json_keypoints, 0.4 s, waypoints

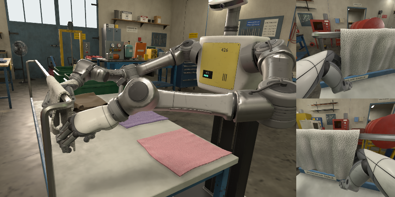R 844 -116 978, 14 57 -81, 99 -7 11, 39, tips 14 23 134, 25 78 135, 7 78 135, -11 79 131. L 840 116 972, 14 -57 -81, -99 -9 -11, 39, tips 14 -23 134, 25 -78 135, 7 -78 135, -12 -79 131. Base. Camera 950 637 1236, -53 -81 -26, -84 54 4
{"right": {"points": [828.1, -184.1, 1075.7, 815.3, -113.5, 975.1, 873.5, -117.9, 981.8], "thumb": [14.1, 23.4, 134.1], "index": [25.1, 78.3, 135.1], "middle": [6.9, 78.3, 135.4], "ring": [-11.3, 78.8, 131.3]}, "left": {"points": [822.9, 184.1, 1069.8, 810.7, 113.4, 969.2, 869.0, 118.5, 975.8], "thumb": [14.1, -23.2, 134.2], "index": [24.9, -78.4, 135.1], "middle": [6.6, -78.3, 135.3], "ring": [-11.6, -78.8, 131.5]}, "base": [0.0, 0.0, 0.000]}

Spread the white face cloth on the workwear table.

{"right": {"points": [828.5, -184.1, 1076.5, 820.2, -113.8, 976.5, 869.4, -117.5, 982.1], "thumb": [14.9, 28.9, 133.8], "index": [24.9, 72.4, 135.0], "middle": [6.7, 71.7, 135.2], "ring": [-11.3, 72.3, 131.3]}, "left": {"points": [823.4, 184.3, 1069.7, 815.6, 114.1, 969.6, 865.0, 118.3, 975.2], "thumb": [14.9, -29.0, 134.0], "index": [24.7, -73.7, 134.9], "middle": [6.6, -71.8, 135.2], "ring": [-11.6, -72.9, 131.5]}, "base": [0.0, 0.1, 0.000]}
